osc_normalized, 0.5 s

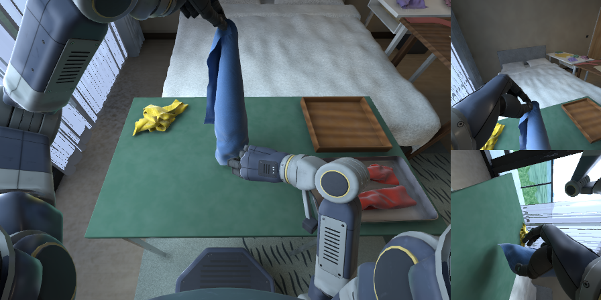R 338 -63 990, 66 8 -74, -5 100 7, 50, tips 15 14 124, 23 79 125, 6 79 125, -10 40 66, -22 39 60. L 493 8 1271, 29 -57 -77, -95 -6 -31, 0, tips 16 -39 125, 17 -52 126, 6 -45 62, -10 -43 56, -22 -42 51. Base. Head 0 57. Camera 71 0 1452, 56 0 -83, 0 -100 0

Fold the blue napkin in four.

[0.033, 0.139, 0.019, -0.107, -0.153, 0.089, -0.04, 0.000, 0.000, 0.000, 0.000, 0.000, 0.000, 0.000, 0.000, 0.000, 0.000, 0.000, 0.000, 0.000, 0.000, 0.000, 0.059, -0.073, 0.015, -0.141, 0.070, 0.337, 1.00, 0.000, 0.000, 0.000, 0.000, 0.000, 0.000, 0.000, 0.000, 0.000, 0.000, 0.000, 0.000, 0.000, 0.000, 0.000, 0.000, 0.000, 0.000, 0.000, 0.000]
